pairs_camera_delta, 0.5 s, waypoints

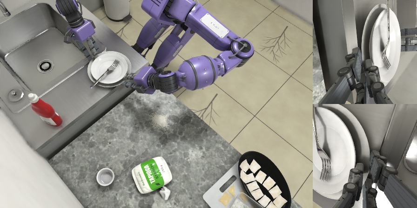R -285 -226 1136, 26 65 71, -69 -39 61, 6. L -129 -115 1093, -70 -13 70, -48 -65 -60, 2. Camera 1044, 3 -44 -90

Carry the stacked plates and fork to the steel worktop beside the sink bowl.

R: position x=+0 y=+1 z=+1 rotation rx=+0.4 ry=-0.2 rz=+0.2 grip=+15 | L: position x=+1 y=+0 z=+0 rotation rx=+0.0 ry=+0.0 rz=+0.2 grip=+8
